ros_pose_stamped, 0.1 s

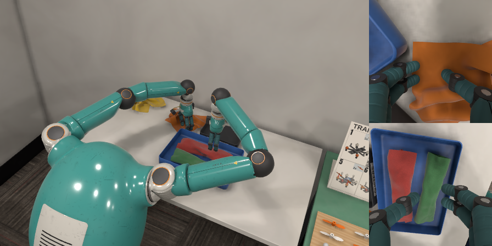R 417 -298 171, 0 -1 -100, -99 -16 0, 32, tips 0 -25 145, 12 24 147, -12 24 147. L 629 -72 18, -1 0 -100, 61 79 -1, 32, tips 0 25 146, 12 -24 147, -12 -24 146. Base. Camera -632 -590 1163, 71 29 -64, 42 -91 5
right_pose: {position: {x: 0.4166, y: -0.2977, z: 0.1713}, orientation: {x: 0.762, y: -0.647, z: 0.002, w: 0.002}}
right_gripper: {position: 0.0318}
right_thumb: {thumb_x: 0.0000, thumb_y: -0.0249, thumb_z: 0.1451}
right_index: {index_x: 0.0115, index_y: 0.0242, index_z: 0.1471}
right_middle: {middle_x: -0.0115, middle_y: 0.0237, middle_z: 0.1469}
left_pose: {position: {x: 0.6286, y: -0.0715, z: 0.0175}, orientation: {x: -0.324, y: -0.946, z: 0.002, w: 0.002}}
left_gripper: {position: 0.0317}
left_thumb: {thumb_x: 0.0000, thumb_y: 0.0250, thumb_z: 0.1456}
left_index: {index_x: 0.0115, index_y: -0.0239, index_z: 0.1467}
left_middle: {middle_x: -0.0115, middle_y: -0.0238, middle_z: 0.1464}
base: {forward: 0.0000, left: 0.0000, turn_left: 0.000}

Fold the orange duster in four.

right_pose: {position: {x: 0.4168, y: -0.2977, z: 0.1712}, orientation: {x: 0.762, y: -0.647, z: 0.002, w: 0.003}}
right_thumb: {thumb_x: 0.0000, thumb_y: -0.0252, thumb_z: 0.1452}
right_index: {index_x: 0.0115, index_y: 0.0241, index_z: 0.1471}
right_middle: {middle_x: -0.0115, middle_y: 0.0238, middle_z: 0.1474}
left_pose: {position: {x: 0.6287, y: -0.0715, z: 0.0145}, orientation: {x: -0.324, y: -0.946, z: 0.002, w: 0.003}}
left_gripper: {position: 0.0217}
left_thumb: {thumb_x: 0.0000, thumb_y: 0.0200, thumb_z: 0.1456}
left_index: {index_x: 0.0115, index_y: -0.0190, index_z: 0.1467}
left_middle: {middle_x: -0.0115, middle_y: -0.0188, middle_z: 0.1464}
base: {forward: 0.0000, left: 0.0001, turn_left: 0.000}
